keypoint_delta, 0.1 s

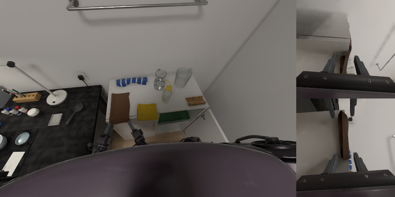R -132 700 233, -57 -3 82, 0 -100 -3, 43. L -266 699 215, 21 -3 98, 0 -100 -4, 47. Base. Camera 1040, 0 84 54, 100 0 0

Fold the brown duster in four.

R492499509501500499501500500 L504498509499502500499502500 B500500500
